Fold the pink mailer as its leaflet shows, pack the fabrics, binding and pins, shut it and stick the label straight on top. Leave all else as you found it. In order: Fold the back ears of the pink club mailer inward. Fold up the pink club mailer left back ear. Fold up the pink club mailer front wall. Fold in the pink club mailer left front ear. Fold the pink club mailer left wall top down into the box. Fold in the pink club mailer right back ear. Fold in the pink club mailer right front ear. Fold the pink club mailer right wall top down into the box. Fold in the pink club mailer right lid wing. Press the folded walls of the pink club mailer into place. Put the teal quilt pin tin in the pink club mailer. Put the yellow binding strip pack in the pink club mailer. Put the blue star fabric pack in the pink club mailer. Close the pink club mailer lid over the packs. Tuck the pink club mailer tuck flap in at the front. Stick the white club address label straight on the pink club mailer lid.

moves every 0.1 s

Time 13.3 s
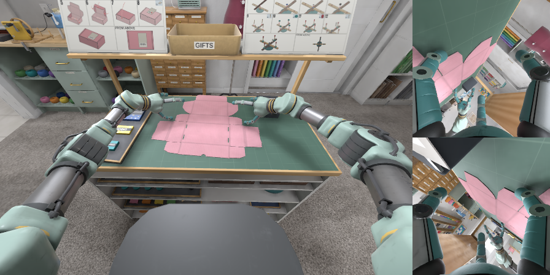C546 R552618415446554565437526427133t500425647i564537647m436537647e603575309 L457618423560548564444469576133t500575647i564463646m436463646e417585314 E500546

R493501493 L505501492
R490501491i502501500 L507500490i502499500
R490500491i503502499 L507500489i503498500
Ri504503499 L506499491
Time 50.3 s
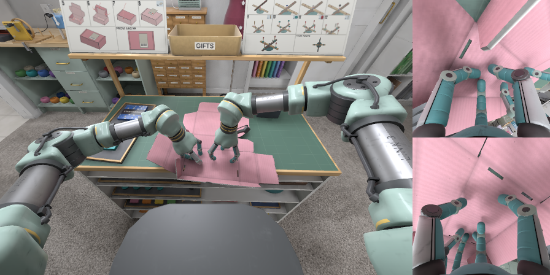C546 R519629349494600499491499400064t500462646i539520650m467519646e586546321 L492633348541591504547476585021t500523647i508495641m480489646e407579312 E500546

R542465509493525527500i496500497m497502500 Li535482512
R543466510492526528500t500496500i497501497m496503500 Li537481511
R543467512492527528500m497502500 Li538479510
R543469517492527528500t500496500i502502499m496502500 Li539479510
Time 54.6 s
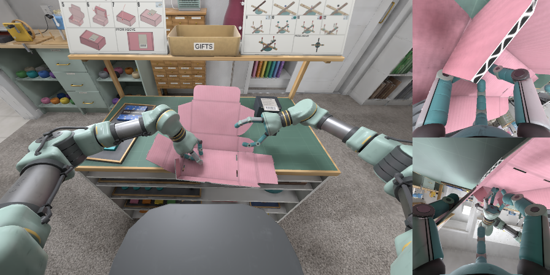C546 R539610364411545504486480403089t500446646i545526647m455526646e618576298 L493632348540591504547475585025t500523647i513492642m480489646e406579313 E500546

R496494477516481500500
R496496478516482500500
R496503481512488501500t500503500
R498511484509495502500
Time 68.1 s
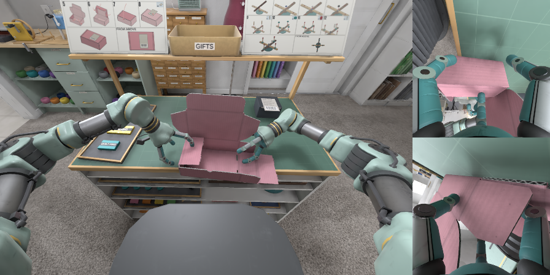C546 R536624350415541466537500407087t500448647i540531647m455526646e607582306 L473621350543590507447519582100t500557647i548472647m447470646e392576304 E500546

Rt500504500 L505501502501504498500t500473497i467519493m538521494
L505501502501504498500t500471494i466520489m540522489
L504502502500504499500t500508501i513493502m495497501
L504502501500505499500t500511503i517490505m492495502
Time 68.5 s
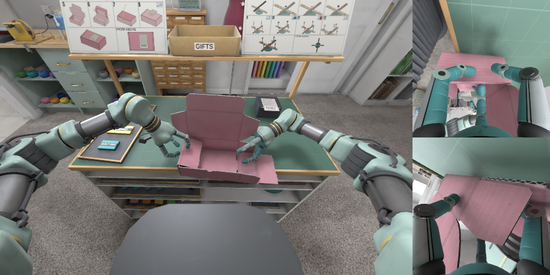C546 R536624351415541466537501407087t500448647i540531647m455526646e607583306 L475621351547588506452520585041t500531644i518489641m472484644e393577305 E500546

Rt500504499 L503503501500505499500t500517503i524487505m483489503
L505501501501505498500t500501500i506497500m493496501
L506500501501504498500t500501500i503498500m494496500
L506499501501504498500i499500500
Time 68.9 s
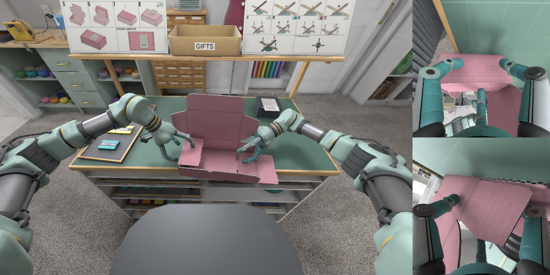C546 R536624350415541466538500407087t500448646i540531647m455526646e607582306 L477621351549587504457520588077t500545647i539478646m456475647e394578305 E500546

L506499501501505498500t500495499i492504499m508505499
Ri554496485 L505499501501505498500t500493499i491505499m511506499
L505499501501505498500t500493499i491505499m512507499
L505499501501505498500t500495499i494504499m510505499
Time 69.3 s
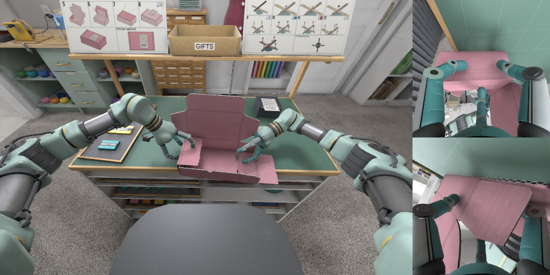C546 R536624350415541466538500407087t500448646i540531647m455526646e607582306 L478621351551586502462520590064t500539646i531482646m462479646e394578305 E500546

L505499501501505498500t500498500i498502500m506503500
L505499501501504498500
L505500501
hold
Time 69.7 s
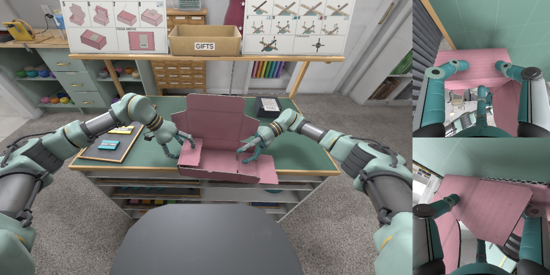C546 R536624350415541466538500407087t500448646i540531647m455526646e607582306 L479620351554584501467520592059t500537646i531484646m465481646e395579306 E500546

Rt500503500 Lt500501501i502497501
L502500500i502496501
Lm503501500
Rt500503501 Li501496501m503501500
L502502499500500504500
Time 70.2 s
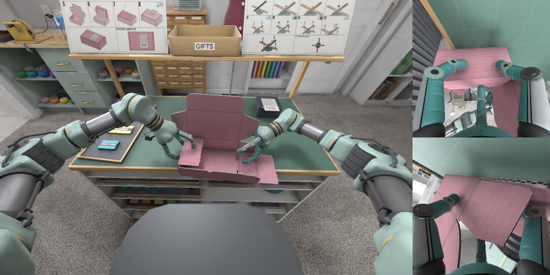C546 R536624350415541466538500407087t500447647i540531647m455526646e607582306 L480620351554584501467520592061t500538647i534482647m466481646e395579306 E500546

L503504498501500512500m504501500
L504507498502499517500t500496499i494502499m506502499
L504511498502499518500t500494499i491505498m508504499
L502513499502499515500i492505498
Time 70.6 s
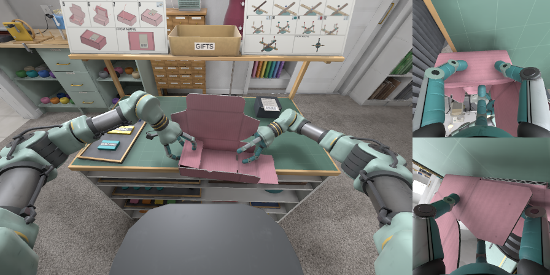C546 R536624350415541466537501407087t500447647i540531647m455526646e607583306 L480622351541591502465514593056t500535646i531482646m467483646e399575310 E500546

Rt500504499 L501513499501499511500m506502499
L501511500501499508500
L500511500500499506500
L500510500500499507500
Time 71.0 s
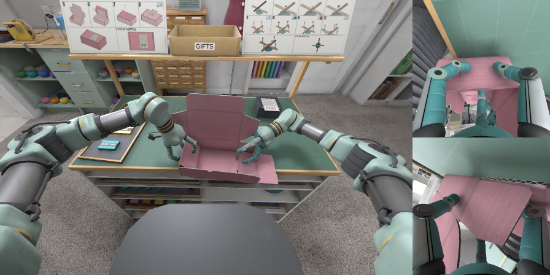C546 R536624350415541466538501407087t500448646i540531647m455526646e607582306 L480626350532595504463508592048t500532646i527485645m470484645e402573312 E500546

L500507500500499509500
L500504500501499512500t500496499i496502499m506503499
L500503500502499513500
L500503500502499514500t500496500
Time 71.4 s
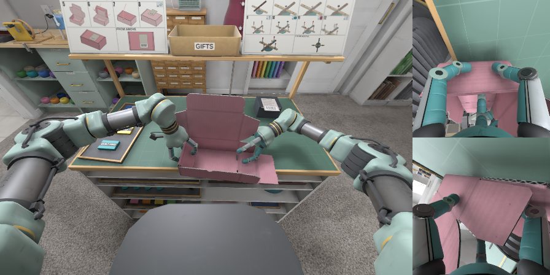C546 R536624350415541466538500407087t500448646i540531647m455526646e607582306 L480627350521598505461503592043t500530645i524487645m472485645e406571315 E500546

Rt500503500 L500503500502499514500t500497500i497501500m506502500
L501503500501499514500t500496499i496502499m507503499
L501504501501499514500t500495499i495503499m508504499
L501504501501499514500t500495499i494503498m509504498
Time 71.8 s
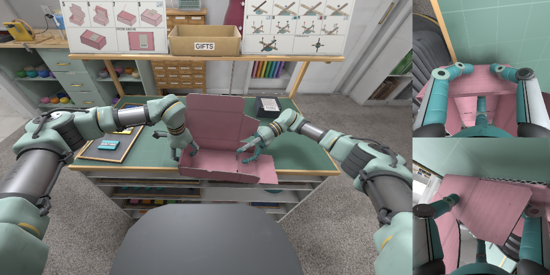C546 R536624350415541466538500407087t500447646i540531647m455526646e607582306 L479628350505600507460496592034t500525644i521489644m477487644e412566319 E500546

L501505501502499514500t500495499i493504498m509504498
L501504500502499512500t500494499i492504498m509505497
L500504500501499508500t500494499i492504498m510506497
Lt500493498i491503497m510506497
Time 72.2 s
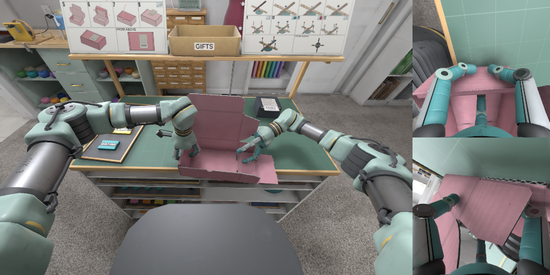C546 R536624350415541466538501407087t500447646i540531647m455526646e606583306 L479629350493599509460489591027t500522644i518492643m479488644e418563322 E500546

Li491503496m511506496
hold
Lt500493497i491503496m512507496
Lt500492496i490502495m513508495
Lt500491496i489502495m514509494
Li489502495m515510494
Rt500504501 Lt500490496i488503495m517510493
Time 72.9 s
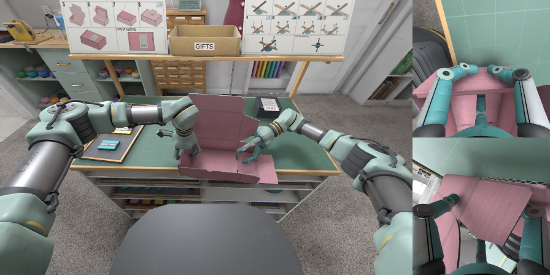C546 R536624351415541466538501407087t500447646i540531647m455526646e606583306 L479629350491599509460488591025t500520644i516494643m480488643e419563322 E500546

Lt500489495i487503494m517511492
L498503500499500500500i486503494m518512492
Rt500504500 L496502500499501495500t500488494i486503493m519513490
L495501500498501490500i486503493m520513490
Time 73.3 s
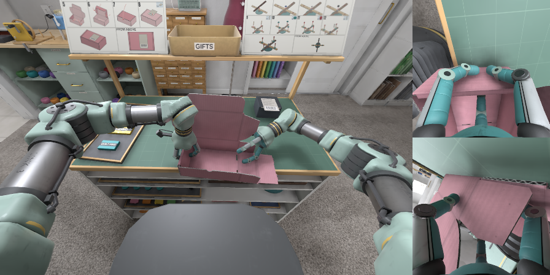C546 R536624351415541466537501407087t500447647i540531647m455526646e606583306 L479629350493599509460489591022t500518644i514496642m480488643e418563322 E500546

L493499501498501486500t500489494i486503492m522513489
L493497501498501486500t500490495i487502493m523513488
L494497501499501490500i488501494m524514487
Rt500504499 Lt500490496i487502494m527516483
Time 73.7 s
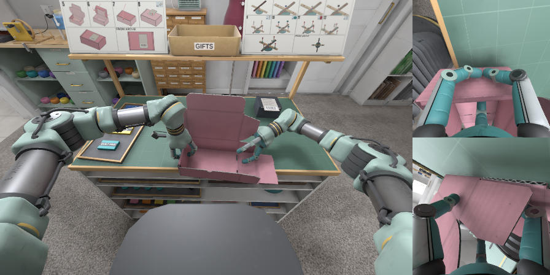C546 R536624350415541466537501407087t500448647i540531647m455526646e607583306 L478629350507600506460497592010t500511640i508498639m482491643e410567318 E500546

L498498501t500491497i487503494m528516482
Rt500503499 Lt500490496i485507491m524512486
Lt500489494i483508489m525513484
Lt500487493i482509487m527514482
Lt500486492i481509486m528515480
Lt500485491i480509485m529516479
Li479510484m529516477
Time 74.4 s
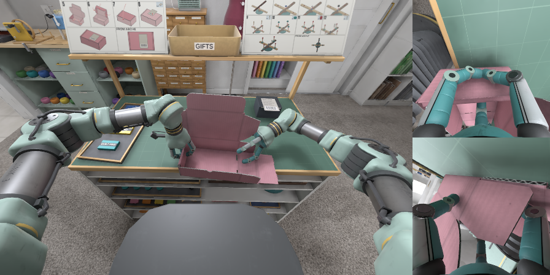C546 R536624350415541466538501407087t500447646i540531647m455526646e607582306 L478629350509599506460498592003t500508641i506499640m486493644e409567317 E500546

Rt500503500 L498499501500500499500t500484490i478510483m530517476
Li478511482m531517475
Rt500504501 Lt500483489i477511481
L499500501500499501500m532518474
L500501501501499503500
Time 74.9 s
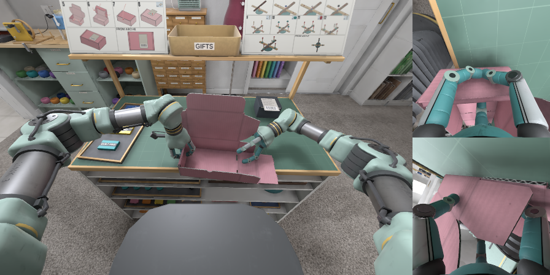C546 R536624350415541466538501407087t500447647i540531647m455526646e607582306 L478629350509599506461498592003t500507641i506499640m486493644e409567317 E500546

L500503501501499505500
L501504501501500506500t500483488
L501506501501500506500
L501507501501500507500
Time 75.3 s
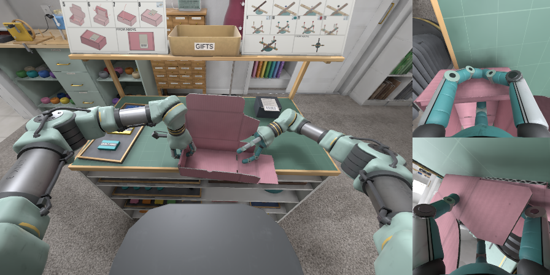C546 R536624351415541466538501407087t500447647i540531647m455526646e607583306 L478629350503600508460494592003t500508641i506499640m487493644e412566319 E500546

L501508501500499506500
Lm531518475
Rt500504499
hold
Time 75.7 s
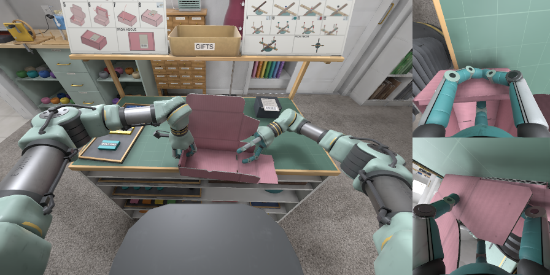C546 R536624351415541466538501407087t500447647i540531647m455526646e606583307 L478629351498600508460492591003t500508641i506499640m487493643e415565321 E500546

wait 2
L500507500t500484490i478510483m529517478
L500506500t500486491i480509485m527516480
Rt500504500 L500505501t500488493i483507488m524514484
L500504501499501499500t500494497i490503494m517510490
L500503501499501498500t500497498i494502497m511507494
L500503501499501497500t500499499i498501499m504503498
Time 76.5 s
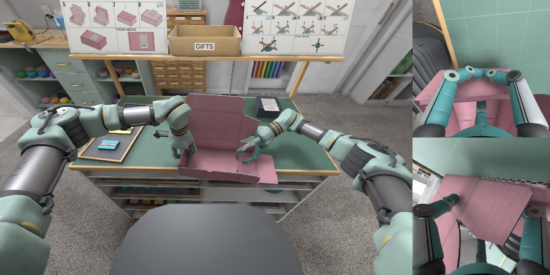C546 R536624351415541466538501407087t500447646i540531647m455526646e606582307 L478629350499600508460493591004t500508642i506499640m486493644e414565320 E500546

L501502502499500496500t500500499i500500499m501500500
L501501502499500496500t500501500i501499500m499499500
L501499502499500496500m501500500
L501498501499501496500t500501500i501499500m499500500
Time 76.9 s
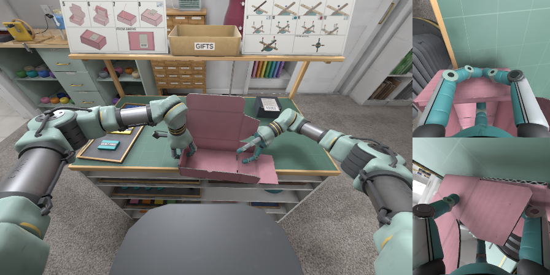C546 R536624350415541466538500407087t500448646i540531647m455526646e607582306 L478629350504600506460496591008t500510642i508498640m485491645e413566319 E500546

L501497501499501496500t500503500i503498500m498499499
L501497501499501495500t500514503i513491504m490495501
L501496501499500496500t500519504i517488505m489494501
Rt500504501 L501497501499500497500t500518504i513490505m493496502
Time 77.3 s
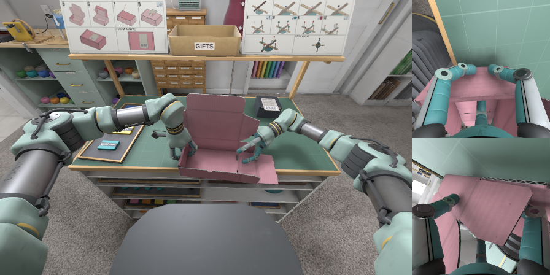C546 R536624350415541466538501407087t500448646i540531647m455526646e607582306 L478628351508599505460498592035t500525645i520489644m476486645e410567318 E500546

Lt500507502
hold
hold
L500482498t500499500
L499464495
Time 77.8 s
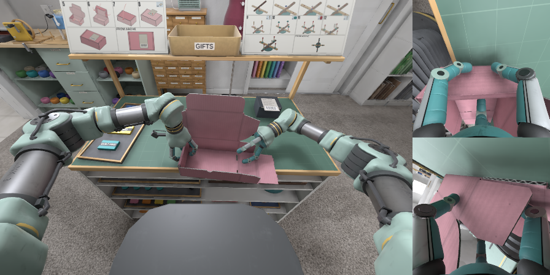C546 R536624350415541466538501407087t500448647i540531647m455526646e607583306 L479628351509599505460499592042t500529646i524486646m475486646e410567318 E500546

Rt500503499 L499449493
L499448492499499499500t500498500i499501500m502501500
L501461493494492492500t500496499i494503498m506503498
L503476494489483483500t500498500i498501500m502501500
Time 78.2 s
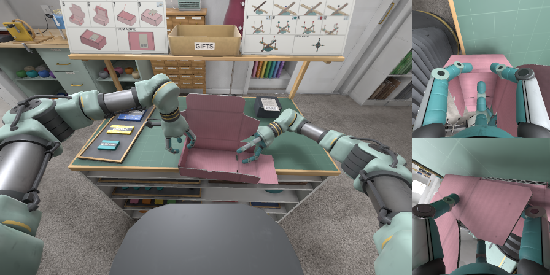C546 R536624350415541466538501407087t500447646i540531647m455526646e607582306 L478611348512599504458501591038t500527646i523487646m477487646e408558318 E500546

L504489495484477476500t500496499i494503498m506503498
Rt500504500 L503495495483474474500t500488496i486508494m514508494
L503496495483473473500t500500501i500500501m500500501
L502498495483473473500t500493498i492505497m508505497
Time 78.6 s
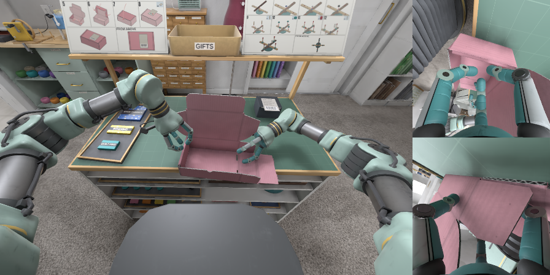C546 R536624350415541466538500407087t500447646i540531647m455526646e607582306 L480608346539592494440530574018t500519644i513492643m486492643e400568312 E500546

L501498495483473473500t500503503i505497504m496498504
L500499494483474473500t500497499i497502499m503502499
L500500493483474473500t500489495i487508493m513508493
L500502493483475474500t500499500i500500501m500500501
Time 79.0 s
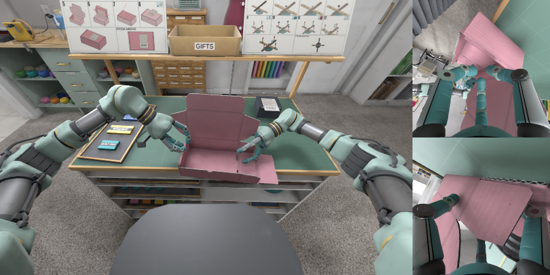C546 R536624350415541466538501407087t500447646i540531647m455526646e607582306 L481607344564577493435558549019t500519645i514492644m486492644e393583302 E500546

L500506495488482481500t500493497i492505496m508505496
L501509498t500506504i509495505m491495505
L502511500t500500501i499500500m501500500
L502513501t500505504i508495505m492495505
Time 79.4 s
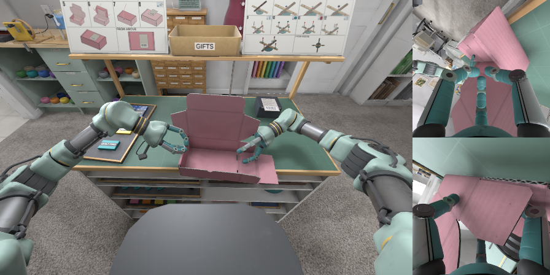C546 R536624350415541466538501407087t500447646i540531647m455526646e607582306 L482609343579561498441576528012t500516645i511494644m488493644e390592294 E500546

L501514500t500503502m495497503
L501513500
L501509500
hold
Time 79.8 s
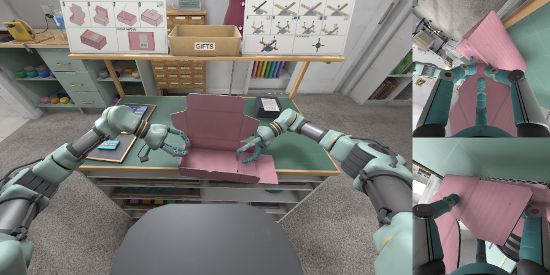C546 R536624350415541466538501407087t500447646i540531647m455526646e607582306 L481613343579561499442576528018t500514644i516491647m484491647e390593294 E500546

Lt500507503
Lt500509504
Lt500511504
Rt500504501 Lt500512504
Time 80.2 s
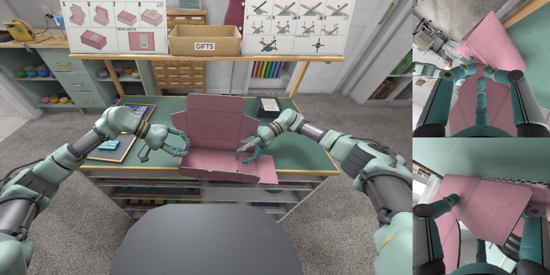C546 R536624351415541466538501407087t500447646i540531647m455526646e607582306 L481613343579561499442576529017t500513644i516491647m484491647e390594294 E500546

Lt500513505
Lt500514505
Lt500515505
Rt500503500 L506500499500502505500t500519505i503498500m497498500
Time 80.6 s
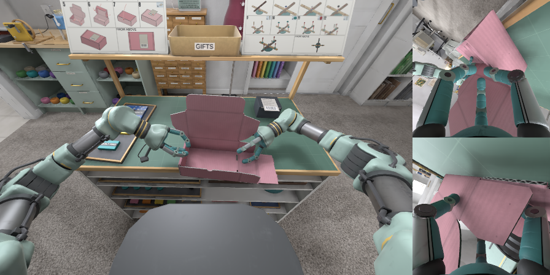C546 R536624351415541466538501407087t500448647i540531647m455526646e607583306 L481613343579561499442576529018t500514644i516491647m484491647e390594294 E500546

L515492499503505514500t500521505
Rt500503499 L526488499506508523500t500524505i505497500m496497500
L535490501509510528500t500522504m497498500
L538498502510510529500t500516502i505497500m495498500
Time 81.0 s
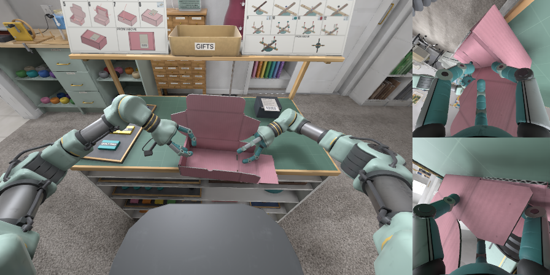C546 R537624351415541466538501407087t500448647i540531647m455526646e607582306 L486611343568573497432565535035t500530648i520488647m480488647e396585304 E500546

L535507503510511529500t500504500
L528517503510510529500t500494498i505498500m495497500
L520525504510511529500t500490498i503498500
L514533505509510527500t500494498i504498500m496498500
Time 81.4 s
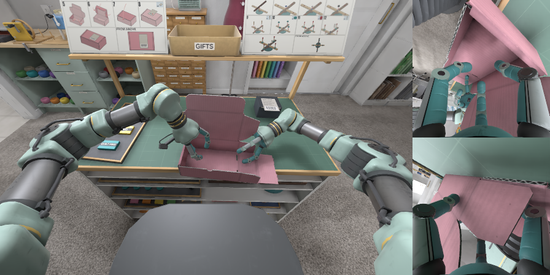C546 R536624350415541466538501407087t500448647i540531647m455526646e607582306 L496615344537593500420532551046t500534648i525486647m475486647e411574317 E500546

L511540505508508523500t500497499
L508541504505506517500
L505536503503503510500
R502515499t500499500i556497484m498502500 L502530502
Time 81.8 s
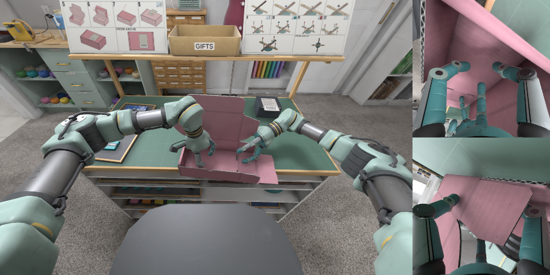C546 R536624350415541466538501407087t500448647i540531647m455526646e606582306 L499628345516599505420510559047t500532647i528484647m472485647e422572321 E500546

R503510501 L501527501
R504505502t500497500i558499482m496502500 L500522500
R505501504t500497500
R507500505503503501500t500500501i552496483m499500500 L501518499
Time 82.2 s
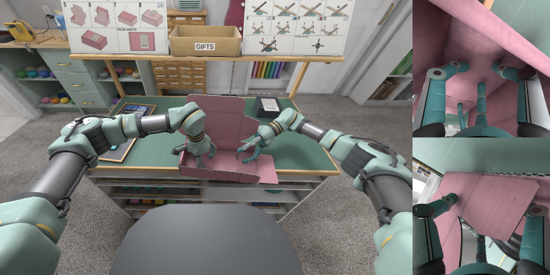C546 R536622351415540465538502408096t500444646i549529646m452528646e607582307 L499632346515599506420508560047t500530645i528483645m472485647e424574322 E500546

R508502505500509498500t500501500i548497484m501499500 Lt500502501i501501501m501500499
R508504503498516495500t500505500i506497500m506497500 Lt500498500i496504500m506503498
R508505502496520493500t500516498i478492500m519489498 Lt500494499i491506498m511506496
R507504501495521492500t500524496i464488496m529483494 Lt500489498i485510496m515509494
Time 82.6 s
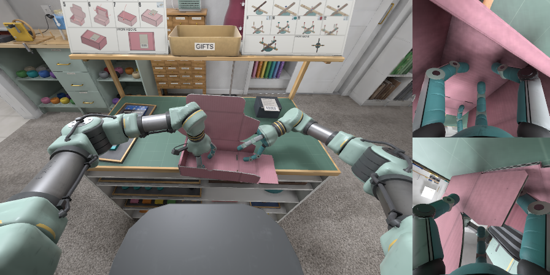C546 R537621351413542474528498404093t500447647i554522646m455526646e613582302 L499632346514599506420507559045t500530645i528482645m475486646e424574322 E500546

R504498501493521493500t500532492i455483488m536479487 Lt500489497i485511495m514508494
R503495500493521493500t500494501i502506501m491505502 Lt500494500i492507498m506503498
R503494500493521493500t500482503 Lt500505504i501502502m497498502
R504495501493521493500t500481505i520512506m479512507 Lt500510506i507498505m492495504
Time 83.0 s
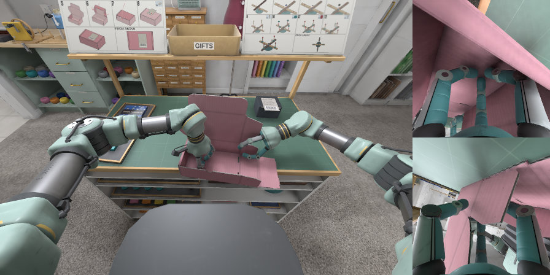C546 R539621351413549493501488401058t500459646i531518645m470517646e621580293 L498634345514599506420507559013t500515639i512492640m488493641e423574320 E500546

R504496502493521493500t500495501m492505501 Lt500511507i510496505m491495504
R504497503492521493500t500504500i499500500m501500500 Lt500512506i511495505m493496502
R504497504492521493500i499499500m501500500e512483492 Li512494506m494497502
R503497504493518494500e508485496 Lt500512506i512494505m496497501
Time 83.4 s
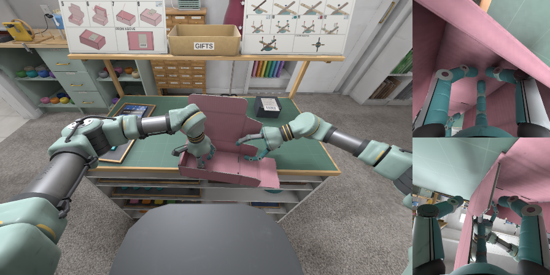C546 R540621353418556509477481405071t500456647i537522647m463522647e626577289 L499634346514599507420507559022t500517640i513492641m479488645e423575321 E500546

Lt500512506m496498501
Rt500501500 Lt500513507i512493506
R500499500 Lm498499501
Lt500513506
Li512493505
